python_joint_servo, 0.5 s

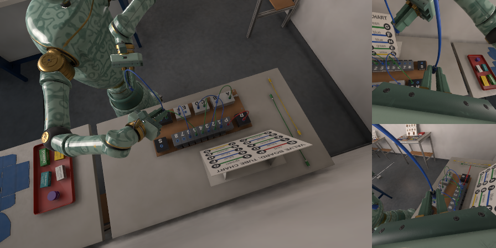R joints 88 67 -62 80 -75 89 -81, 547 -333 1196, 32 79 -52, 93 -38 -1, 12. L joints 110 -2 -85 97 -117 54 21, 387 -245 1194, 20 -77 -61, -96 -26 1, 12. Torso joints 344. Base. Camera 739 -554 1801, -14 30 -94, 97 24 -7
right.servo_j([1.531, 1.177, -1.079, 1.400, -1.306, 1.545, -1.418])
right.gripper.move(0.012)
left.servo_j([1.919, -0.031, -1.479, 1.687, -2.046, 0.942, 0.366])
left.gripper.move(0.012)
torso.move(0.344)
base.move(0.000, 0.000, 0.000)

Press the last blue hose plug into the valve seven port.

right.servo_j([1.460, 1.176, -1.081, 1.404, -1.279, 1.485, -1.451])
right.gripper.move(0.000)
left.servo_j([1.865, -0.025, -1.520, 1.705, -2.110, 0.907, 0.399])
left.gripper.move(0.000)
